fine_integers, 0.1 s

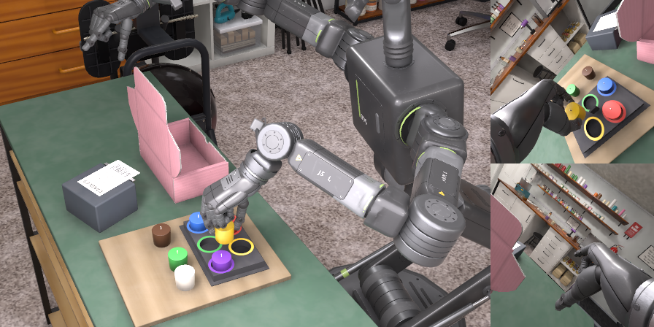R 697 -270 240, 46 30 -84, 70 46 54, 72, tips 15 -12 123, 16 106 124, 6 44 74, -10 40 66, -21 39 60. L 539 263 95, 1 0 -100, -100 6 -1, 20, tips 15 -22 124, 15 -69 126, 7 -45 64, -10 -41 57, -22 -41 52. Base. Camera 776 1286 988, -22 -79 -58, -96 27 0
69731,-27012,24026,13142,24446,7189,7195,1512,-1229,12299,1551,10550,12380,592,4381,7439,-993,4008,6638,-2107,3909,6001,53869,26271,9490,-21535,22772,-24,2008,1467,-2185,12440,1459,-6925,12551,667,-4461,6360,-961,-4130,5679,-2151,-4110,5162,0,0,0

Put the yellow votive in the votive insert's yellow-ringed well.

69748,-27019,24030,13145,24444,7188,7189,1492,-1200,12307,1570,10564,12422,592,4380,7429,-996,4037,6632,-2143,3924,6023,50632,25948,7919,-22229,22226,69,534,1518,-3386,12235,1619,-5757,12273,667,-4453,6356,-1015,-4187,5616,-2146,-4198,5074,-1,3,-2
